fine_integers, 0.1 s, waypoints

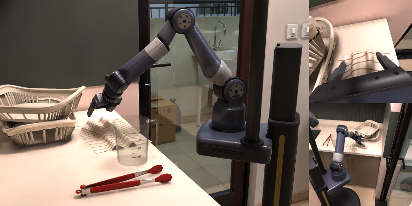R 583 213 65, 61 -37 -70, -52 -85 0, 94. Camera -167 1475 520, 35 -89 -28, -93 -36 -1
58324,21328,6538,26215,-7388,10921,9408

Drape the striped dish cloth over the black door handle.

60417,20142,3180,26177,-7589,10972,9408
